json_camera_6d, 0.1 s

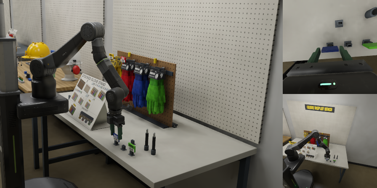R -135 222 1754, 2 96 29, 58 23 -78, 65. Base. Camera 718, 4 -97 -25
{"arm": {"position": [-0.135, 0.222, 1.754], "rotation": [0.817, -0.180, 0.547, 0.576, 0.230, -0.784], "gripper": 0.065}, "base": [0.000, 0.000, 0.000]}

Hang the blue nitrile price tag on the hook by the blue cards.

{"arm": {"position": [-0.135, 0.222, 1.754], "rotation": [0.817, -0.180, 0.547, 0.576, 0.231, -0.784], "gripper": 0.025}, "base": [0.000, 0.000, 0.000]}
